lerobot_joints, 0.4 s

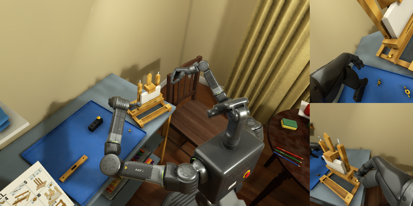R joints 68 29 -17 77 76 -81 18, 634 -177 197, -9 67 -74, 96 27 13, 0, tips 14 40 123, 24 49 125, 6 49 125, -10 41 60, -21 40 54. L joints 85 45 -61 91 58 -69 18, 649 234 142, 19 9 -98, -92 37 -15, 36, tips 15 -21 124, 24 -72 125, 6 -72 125, -10 -40 66, -21 -39 60. Torso joints 195. Base. Camera -172 621 1137, 54 -44 -72, -58 -81 7
{"right_j1.pos": 68.1, "right_j2.pos": 29.2, "right_j3.pos": -17.1, "right_j4.pos": 77.0, "right_j5.pos": 76.2, "right_j6.pos": -80.8, "right_j7.pos": 17.9, "right_grip.pos": 0, "right_thumb_x.pos": 14.0, "right_thumb_y.pos": 40.0, "right_thumb_z.pos": 123.5, "right_index_x.pos": 23.7, "right_index_y.pos": 49.3, "right_index_z.pos": 125.2, "right_middle_x.pos": 6.3, "right_middle_y.pos": 49.4, "right_middle_z.pos": 125.1, "right_ring_x.pos": -10.3, "right_ring_y.pos": 40.8, "right_ring_z.pos": 60.1, "right_little_x.pos": -21.1, "right_little_y.pos": 40.1, "right_little_z.pos": 54.3, "left_j1.pos": 85.4, "left_j2.pos": 45.1, "left_j3.pos": -61.0, "left_j4.pos": 90.6, "left_j5.pos": 58.0, "left_j6.pos": -68.9, "left_j7.pos": 17.6, "left_grip.pos": 37, "left_thumb_x.pos": 15.2, "left_thumb_y.pos": -21.2, "left_thumb_z.pos": 124.4, "left_index_x.pos": 23.6, "left_index_y.pos": -72.0, "left_index_z.pos": 125.1, "left_middle_x.pos": 6.4, "left_middle_y.pos": -72.3, "left_middle_z.pos": 124.9, "left_ring_x.pos": -9.7, "left_ring_y.pos": -40.1, "left_ring_z.pos": 66.3, "left_little_x.pos": -21.5, "left_little_y.pos": -39.0, "left_little_z.pos": 59.8, "t1.pos": 195.0, "forward.pos": 0.0, "left.pos": 0.0, "turn_left.pos": 0.0}

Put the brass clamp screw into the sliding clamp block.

{"right_j1.pos": 68.0, "right_j2.pos": 29.3, "right_j3.pos": -17.1, "right_j4.pos": 77.1, "right_j5.pos": 76.2, "right_j6.pos": -80.8, "right_j7.pos": 17.9, "right_grip.pos": 0, "right_thumb_x.pos": 13.2, "right_thumb_y.pos": 42.3, "right_thumb_z.pos": 122.8, "right_index_x.pos": 23.6, "right_index_y.pos": 49.2, "right_index_z.pos": 124.9, "right_middle_x.pos": 6.2, "right_middle_y.pos": 48.3, "right_middle_z.pos": 124.6, "right_ring_x.pos": -10.5, "right_ring_y.pos": 41.0, "right_ring_z.pos": 60.0, "right_little_x.pos": -20.0, "right_little_y.pos": 39.2, "right_little_z.pos": 55.1, "left_j1.pos": 86.9, "left_j2.pos": 38.0, "left_j3.pos": -59.2, "left_j4.pos": 60.3, "left_j5.pos": 64.4, "left_j6.pos": -67.4, "left_j7.pos": 7.0, "left_grip.pos": 38, "left_thumb_x.pos": 15.4, "left_thumb_y.pos": -21.0, "left_thumb_z.pos": 124.4, "left_index_x.pos": 22.9, "left_index_y.pos": -72.3, "left_index_z.pos": 125.2, "left_middle_x.pos": 6.4, "left_middle_y.pos": -72.4, "left_middle_z.pos": 124.8, "left_ring_x.pos": -9.8, "left_ring_y.pos": -39.6, "left_ring_z.pos": 65.9, "left_little_x.pos": -21.3, "left_little_y.pos": -38.7, "left_little_z.pos": 60.2, "t1.pos": 195.0, "forward.pos": 0.1, "left.pos": 0.0, "turn_left.pos": 0.0}
